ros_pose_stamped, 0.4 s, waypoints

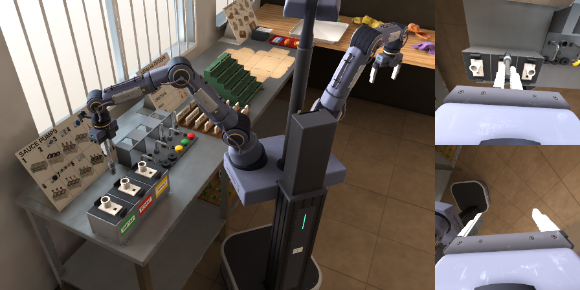R 182 -566 377, 0 0 -100, 0 -100 0, 110. L 137 707 290, 1 0 -100, 70 -71 1, 11. Base. Camera -1102 655 1232, 75 -24 -62, -30 -95 0
right_pose: {position: {x: 0.1818, y: -0.5662, z: 0.3770}, orientation: {x: -1.000, y: 0.000, z: 0.001, w: 0.001}}
right_gripper: {position: 0.1100}
left_pose: {position: {x: 0.1366, y: 0.7065, z: 0.2895}, orientation: {x: 0.925, y: 0.381, z: 0.002, w: 0.003}}
left_gripper: {position: 0.0107}
base: {forward: 0.0000, left: 0.0000, turn_left: 0.000}

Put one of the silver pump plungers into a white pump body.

right_pose: {position: {x: 0.1811, y: -0.5659, z: 0.3773}, orientation: {x: -1.000, y: 0.000, z: 0.000, w: 0.001}}
left_pose: {position: {x: -0.0004, y: 0.7492, z: 0.3002}, orientation: {x: 0.924, y: 0.381, z: 0.001, w: 0.001}}
left_gripper: {position: 0.0000}
